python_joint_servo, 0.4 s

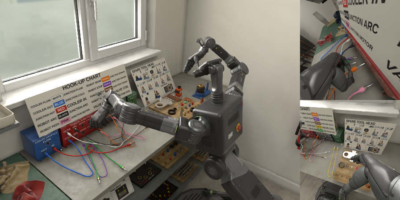R joints 143 72 -88 101 -58 95 -121, 396 -281 331, -27 55 -79, 94 -3 -34, 96, tips 15 -12 123, 21 106 124, 4 106 125, -13 107 122, -28 104 102. L joints 118 35 -118 69 -106 91 -55, 650 368 76, 16 0 -99, -1 -100 0, 0, tips 18 -37 107, 19 -53 109, 7 -45 63, -10 -43 55, -22 -42 51. Torso joints 170. Base. Camera -429 1182 974, 56 -69 -47, -77 -64 2
right.servo_j([2.499, 1.254, -1.539, 1.766, -1.015, 1.659, -2.115])
right.gripper.move(0.096)
right.move_thumb(0.015, -0.012, 0.123)
right.move_index(0.021, 0.106, 0.124)
right.move_middle(0.004, 0.106, 0.125)
right.move_ring(-0.013, 0.107, 0.122)
right.move_little(-0.028, 0.104, 0.102)
left.servo_j([2.064, 0.606, -2.057, 1.212, -1.851, 1.595, -0.962])
left.gripper.move(0.000)
left.move_thumb(0.018, -0.037, 0.107)
left.move_index(0.019, -0.053, 0.109)
left.move_middle(0.007, -0.045, 0.063)
left.move_ring(-0.010, -0.043, 0.055)
left.move_little(-0.022, -0.042, 0.051)
torso.move(0.170)
base.move(0.000, 0.000, 0.000)

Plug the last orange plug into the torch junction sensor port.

left.servo_j([2.047, 0.572, -2.052, 1.137, -1.848, 1.582, -0.997])
left.move_thumb(0.020, -0.052, 0.098)
left.move_index(0.022, -0.038, 0.099)
left.move_ring(-0.011, -0.042, 0.056)
left.move_little(-0.021, -0.041, 0.051)
